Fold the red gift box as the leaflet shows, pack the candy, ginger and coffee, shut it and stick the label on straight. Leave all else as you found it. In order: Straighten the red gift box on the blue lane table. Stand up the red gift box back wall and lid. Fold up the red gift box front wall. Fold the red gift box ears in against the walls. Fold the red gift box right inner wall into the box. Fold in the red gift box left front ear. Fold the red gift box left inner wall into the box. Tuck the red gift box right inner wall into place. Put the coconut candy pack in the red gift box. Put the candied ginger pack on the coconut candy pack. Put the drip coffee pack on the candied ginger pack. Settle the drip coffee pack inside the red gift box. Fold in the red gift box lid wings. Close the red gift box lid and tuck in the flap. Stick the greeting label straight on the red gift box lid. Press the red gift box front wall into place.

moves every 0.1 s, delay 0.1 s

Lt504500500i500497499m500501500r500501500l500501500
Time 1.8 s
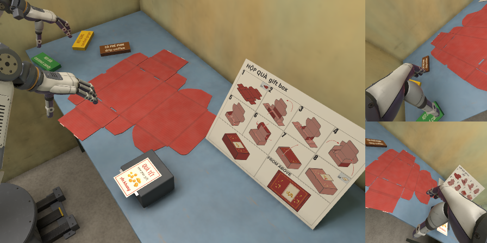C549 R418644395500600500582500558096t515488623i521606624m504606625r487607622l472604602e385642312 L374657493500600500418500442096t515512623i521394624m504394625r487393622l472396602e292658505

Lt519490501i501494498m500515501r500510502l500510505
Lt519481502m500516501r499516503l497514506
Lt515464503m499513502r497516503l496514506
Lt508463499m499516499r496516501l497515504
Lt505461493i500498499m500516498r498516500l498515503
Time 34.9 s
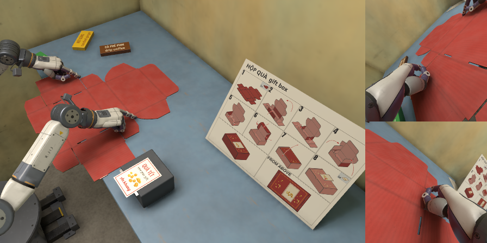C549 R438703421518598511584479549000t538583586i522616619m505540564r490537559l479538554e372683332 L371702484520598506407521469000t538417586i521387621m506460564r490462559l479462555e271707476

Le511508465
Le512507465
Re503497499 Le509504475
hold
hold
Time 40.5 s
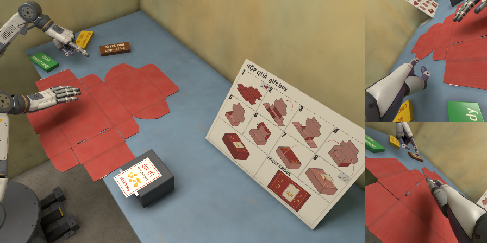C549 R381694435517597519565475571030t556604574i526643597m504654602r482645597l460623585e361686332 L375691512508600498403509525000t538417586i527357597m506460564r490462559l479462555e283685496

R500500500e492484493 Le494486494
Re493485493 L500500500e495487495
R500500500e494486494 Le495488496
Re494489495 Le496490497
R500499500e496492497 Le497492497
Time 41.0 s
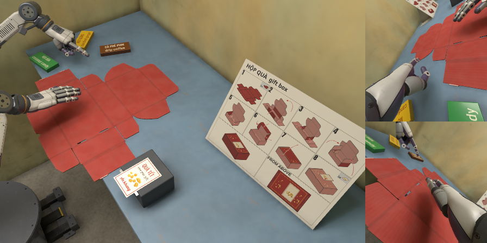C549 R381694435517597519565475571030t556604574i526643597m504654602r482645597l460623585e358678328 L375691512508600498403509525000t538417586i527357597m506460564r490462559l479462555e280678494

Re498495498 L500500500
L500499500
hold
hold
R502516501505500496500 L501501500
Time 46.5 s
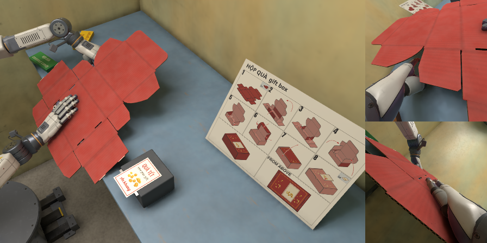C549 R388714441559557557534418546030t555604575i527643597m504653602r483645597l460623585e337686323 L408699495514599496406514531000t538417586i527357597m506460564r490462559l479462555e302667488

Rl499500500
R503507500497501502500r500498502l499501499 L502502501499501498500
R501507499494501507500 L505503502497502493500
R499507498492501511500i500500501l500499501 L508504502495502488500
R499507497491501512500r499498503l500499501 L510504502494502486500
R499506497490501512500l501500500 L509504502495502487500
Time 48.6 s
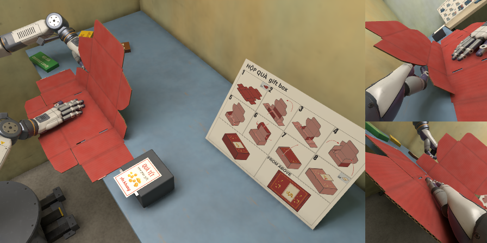C549 R382714436530589533560455566031t556604574i526644596m504654602r482645597l460622585e350678320 L401690486526594478429534562000t536417585i527357598m506460564r490462559l479462555e298668490

Rt501500501i501500498 L478488486514510514500t500507504i499500499
Rt503499501i499500500 L477488485515508514500t499504501i500497496
Rt501500501i499501501r501495505l500500501 L477490483515505513500t498498495i501496494
Rt499500501 L479493482513502511500t496492489i503495493
Ri499499503r501495506 L479498481511501510500t496489487i505495493
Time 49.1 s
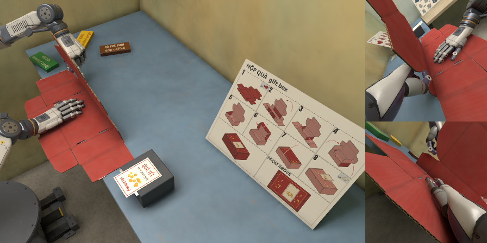C549 R382714436530590533560456566031t557604574i527644594m504654601r482645597l460623585e351678320 L389685480501600499436502576002t535426592i524358598m506460564r490462559l479462555e299663495

Rm501494507l500499501 L480503481509501509500i509497495
Rt500499501r502494507 L483509484507502507500t498494492i512499499
Ri501500500m502494506r502495506l501500500 L486514485504502504500t498496493i511504505
Rt499500500i500500499 L489518487503502502500
Rm502494506l500500499 L491519489502502502500
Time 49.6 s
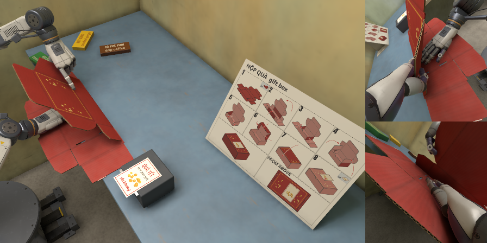C549 R382714436530589533560455566031t555604575i527644596m503654602r481645598l460623586e350678320 L379687473489599513436483575000t531419585i523354593m506460564r490462559l479462555e297665495

Rt499500500i500499500r502496505 L494518492502502503500t502497494i506504505l499500500
Rt499500501i500499502m502494506r502496504 L497515493502503504500i511506508
Rt500500501 Li511505507
Rm503494506 Li511504507
Rm503494507r503495505 Lt500498496i511506509
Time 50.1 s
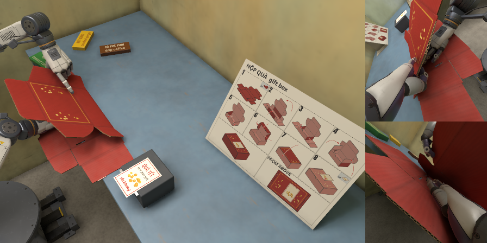C549 R382714436530589533561455566030t554604574i527645596m504654601r482645597l460623585e350678320 L376690472491599512435485574000t533417582i519352590m506460564r490462559l478462555e293668494

Rt500499500m503493508 Li511508511
Rt501499500i500498502
Rt501499500m503494507 Le508501492
Ri500498501 Le510509480
Rt502499501i500499500 Le512515469
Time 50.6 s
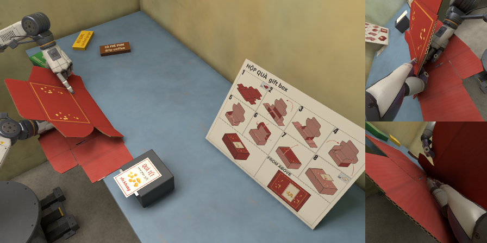C549 R382714436530589533561455566030t554604574i527644596m504654602r482645597l460623585e350678320 L376690472491599511435485574000t533417582i518352590m506460564r490462559l478462555e293668494

Ri499499501m503494506 Le514517463
Ri499498502 Le515514461
Rt499500500 Le515511460
Le515508461
Ri500499501 Le512504472
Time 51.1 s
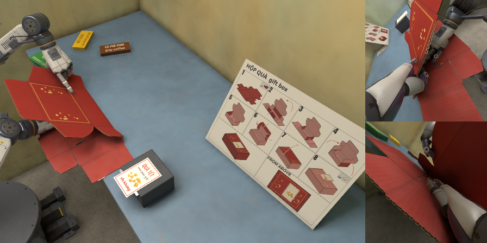C549 R382714436530589533561455566030t555604574i527643596m504653602r482645597l460623585e350678320 L376690472491599511434486574000t533417582i518352590m506460564r490462559l478462555e297676477

Rt499500500i500500501
hold
Ri499499502
Rt501500500i499498503
hold
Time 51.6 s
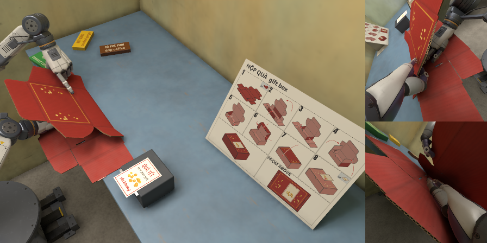C549 R382714436530589533561455566030t553604574i527644596m505654602r482645597l460623585e350678320 L376690471491599511434486574000t533417582i518352591m506460564r490462559l478462555e299678470

Ri499498502m502493507 L504502498e506494507
Rt499500501i499497503 L510490503503504503500e511486519
Rt498500501 L518483509500504501500e513479529
Rt497501501i500498502 L523483514496503497500t502497494i512500500e510476532
Rt497501500i500498502 L525489517492502494500i512497495e506478531
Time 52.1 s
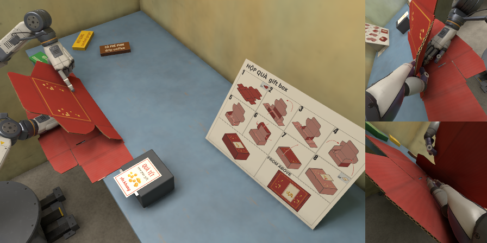C549 R382714436530589533561455566030t554604574i527644597m504653602r483645597l460623585e350678320 L380686473491599511436486575000t534418583i522355596m506460564r490462559l478462555e302674476

Rt497501500m502494507r502496505 L527497519489501491500i512497494e502481528
Rt499500500 L528503520487501489500i511497494e500485523
Rt499500500 L527508520488499489500t500498496i508497494e500489514
Rt501499500 L525513520489498490500i505496494
Ri499497503 L523516520490497491500
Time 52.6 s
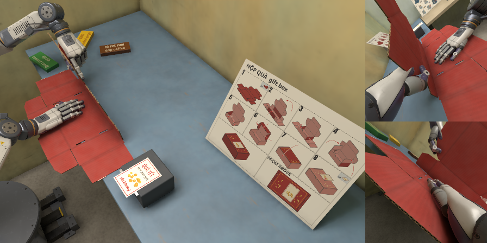C549 R382714436530589533561455566029t551605574i527644596m505654602r483645598l460623585e350678320 L392684481505600494436508576000t538416580i531354593m506460564r490462559l478462555e303665488

R501497500t501500500m501494506r501496504 L521519520492497492500
R503474499496499503500 L518521521495496494500t500499497i493504505
R509460497494492503500i499497503m501494506 L511523523497494495500i490506508
R516459495490479503500t503499500i500501499m499500500r499500500 L501524525499492497500i489509511
R520469493487469503500i501502498m499504496r499503497 L491526525500491499500i495511512
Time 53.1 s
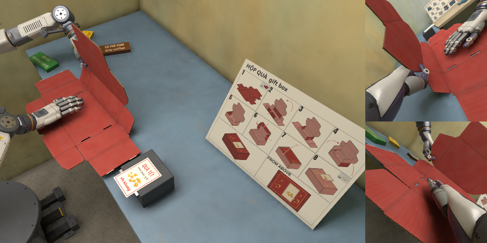C549 R384706435527591531559459569025t552605574i526641599m506648607r484641601l460623585e356673319 L402690489516597482433524571000t540414576i524354594m506460564r490462559l478462555e307662488

R521474492488469502500t503499500m499505494 L484522522502492501500i504509509
R520478493489472502500m499504496r499502497 L479517518504493502500i511503503
R520480493490474502500i500501499 L477512516505494503500
R521480493490475502500 L476510516505494503500t501500498i512492492
R521481493491476503500e520459509 L477509515504495503500i513490488
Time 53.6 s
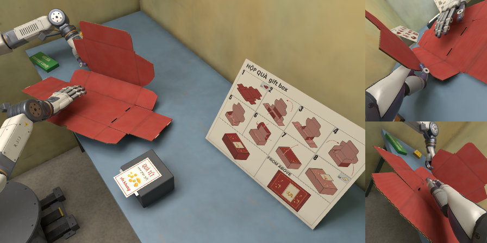C549 R392694432512597522519476595030t555604574i527643597m504654602r482644598l460623585e379643316 L395697499516598486424521562000t541414575i520362602m506460564r490462559l478462555e299667491

R519481494491476503500e513475512 L477509515504495503500i513491488
R520480494490473502500e511485519 L480508512503495503500i513491487
R524475493487467502500 L488506508i513493489
R523475493488466503500 L495504504i512495492
R514483496492478502500
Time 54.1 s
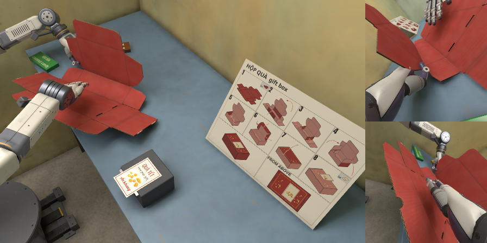C549 R402684427502600507475494597030t555604574i527643597m504653602r482644597l460623585e387630324 L386699505511599491418515556000t543412573i529352592m506460564r490462559l478462555e290671493

R505494499
R500500499499499500500
R500500500 L499503501
hold
hold
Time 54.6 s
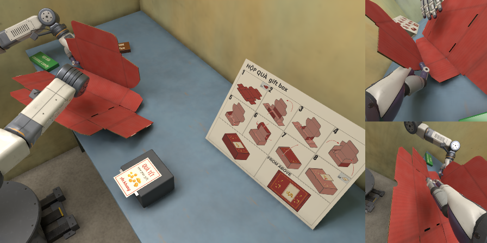C549 R406679426500600501456499590030t555604574i527643597m504653602r482644597l460623585e389628330 L386699505511599491418514556000t543412574i530352591m506460564r490462559l478462555e290671493

hold
Rt502499501i500499501
Rt516486508i498493508m500495504r500499501l500500501
Rt523458526i496480519m500482514r502492509l502498503
Rt507429542i495471523m500467520r504479518l504495506
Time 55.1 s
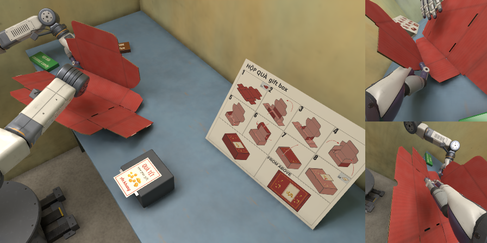C549 R406679426500600501457499590033t563598579i526640601m504650605r482644598l460623585e389628330 L386699505511599491418514556000t543412574i530352591m506460564r490462559l478462555e290671493

Rt467410543i496471519m500468516r504472520l508489512
Rt444421527i498480511m500470510r503479513l510484514
Rt451453510r502481508
Rt475475498i500496502l504492506
Rt492489497l501498501
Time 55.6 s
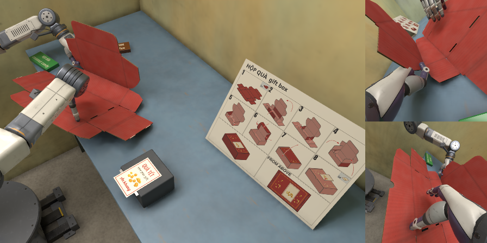C549 R406679426500600501457499590096t524495625i521606624m504608625r487612620l471605602e389628330 L386699505511599491418514556000t543412574i531352590m506460564r490462559l478462555e290671493

R503501503500497500500t493494498 L499502501
R509503509500490500500 L499501500
R515505516500483500500 L498499498
R518506519499480500500 L497496497
R519506520499480500500 L495494495
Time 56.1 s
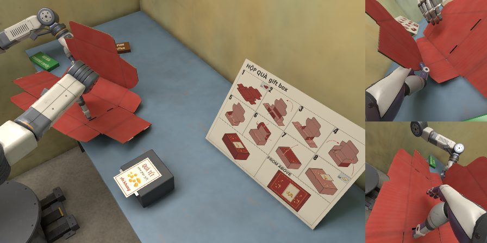C549 R410680430499600501443499582096t515487623i521606624m504607625r487607622l472601604e390629337 L385698504511599491418514556000t543413574i531352590m506460564r490462559l478462555e290671493

R518506519500480500500 L494492493
R515509516500483500500 L493491491
R509517510500490499500 L493490491t501500497i493506508
R504525505 L493492491i488509511
R502529502 L494494492i487510512
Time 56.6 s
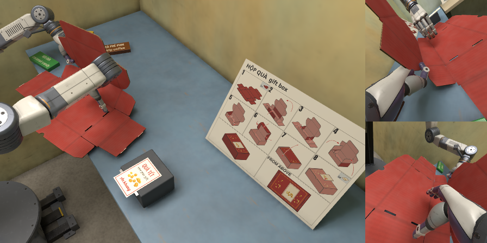C549 R417686437499600500424499565096t515487623i521606624m504607625r487607622l472601604e389629361 L383693500512599492418514556000t544413572i530353593m506460564r490462559l478462555e287672493

R501527501e496508509 L495496493t500499497i491509509
R501521501 L497497495t501499497i501500500
R501516500 Li506496496
R500513500 L499500499t501499498i507494494
R500511500
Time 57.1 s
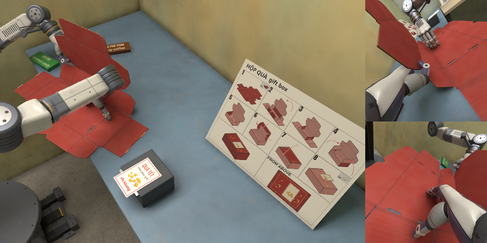C549 R417696438500600500424499565096t515487623i521606624m505607625r487607622l472601604e387633365 L381691497512599492418514556000t545412568i524359599m506460564r490462559l478462555e285673492

Lt499500501
R500509500m499500501 Lt499501502
hold
Rt500501500 Lt499501502
hold
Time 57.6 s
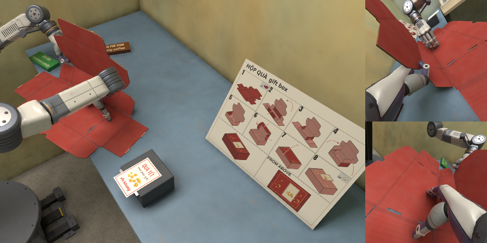C549 R417697438499600502424498565096t515487623i521606624m505606625r487607622l472601604e386634366 L380691497512599492418514556000t545412569i526357597m506460564r490462559l478462555e285673492

R500509497498501499500 L504501501500501500500
R500509495498503499500t500502501 L508501500500503500500
R501509491497506499500 L513501499500505500500
R501508488497507499500t502502501m499500502 L516501498500506500500t500499499
R502509485497509499500t503501501 L519500497501507500500t500499497
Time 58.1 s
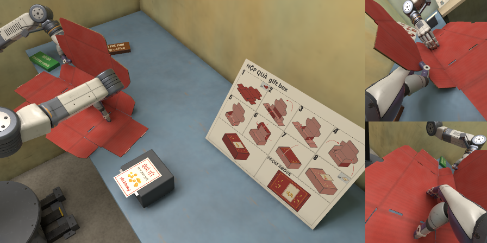C549 R417697436499600502427498568096t513488623i521606624m503609624r487607622l472601604e387635362 L383691497512599491421515560000t545413572i526357597m506460564r490462559l478462555e288672493

R501508483498510500500t504501500m501495502 L520500497501508500500
R501508482498510500500t505500500m501492502 L522500496500509501500i501500500
R501508481498510500500m502490502 L523501495500509501500t500498497
R501508482498511500500m502489502 L523500495500509500500t499499498
R500508482498511500500t505500501m502488503 L522500494500509500500
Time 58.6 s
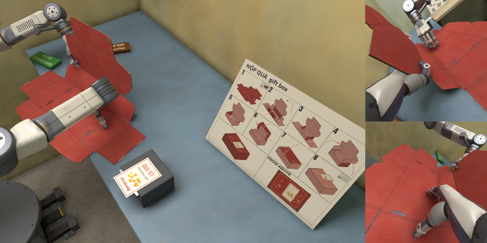C549 R417697430499600502439498579096t514488623i521606624m503612624r487607622l472601604e388636349 L393691495510599490431514571000t547412569i527357597m506460564r490462559l478462555e299665492

R499508483498510500500m501487503e500499475 L520500495500508500500t498500501
R499508484498509500500t505501501m501486503 L518500495500507500500
R500508486497507500500t505501501m501485503 L516500496500506500500t498500500
R500508488497506500500m501485502 L513500496500505500500
R500508491t505502501m501484502 L508500498
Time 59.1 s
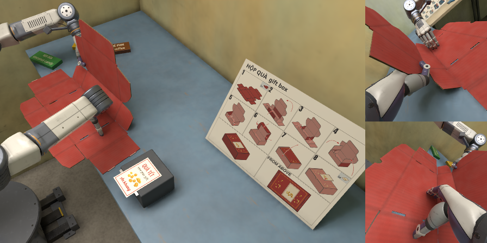C549 R417697424500600502451498587096t515487623i521606624m504611625r487607622l472602604e388636338 L402691492509599488441514580000t546412571i527357597m506460564r490462559l478462555e311656491

R500509493498502500500m501484502 L504500499
Rm501484502 L501500500500500500500
hold
hold
Rt503502501m500486502
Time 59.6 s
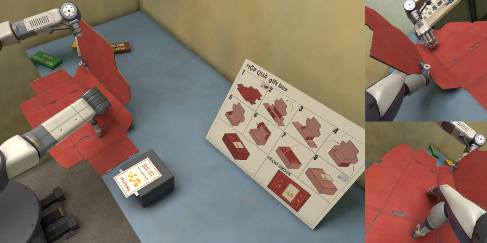C549 R417697423500600503453497588096t516487623i521606624m505607625r487607622l472602604e388636336 L403691492509599488443514581000t546413571i527357597m506460564r490462559l478462555e313653490

R500509495497501500500 L503501500
R499509493497503500500 L505501500500501500500
R499509491497505500500 L508501498500503500500
R499509490497506501500m500487503 L511500497500505500500
R498509490497506501500t502501500 L511500497500505501500
R498509490497506500500 L510500498500504500500i500499499
